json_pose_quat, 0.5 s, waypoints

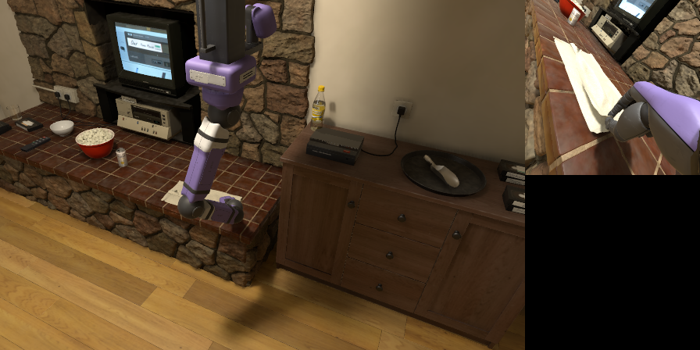R 212 156 39, 22 21 -95, 68 66 31, 0, tips 16 46 119, 16 60 121, 7 33 70, -8 29 64, -17 31 57. Base. Camera -991 -626 1241, 75 35 -56, 45 -89 3
{"arm": {"position": [0.212, 0.156, 0.039], "rotation": [0.062, 0.385, 0.910, 0.142], "gripper": 0.000, "thumb": [0.016, 0.046, 0.119], "index": [0.016, 0.060, 0.121], "middle": [0.007, 0.033, 0.070], "ring": [-0.008, 0.029, 0.064], "little": [-0.017, 0.031, 0.057]}, "base": [0.000, 0.000, 0.000]}

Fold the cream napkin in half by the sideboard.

{"arm": {"position": [0.205, 0.152, 0.027], "rotation": [0.061, 0.385, 0.910, 0.140], "thumb": [0.017, 0.058, 0.114], "index": [0.018, 0.049, 0.118], "ring": [-0.008, 0.028, 0.063], "little": [-0.017, 0.031, 0.058]}}
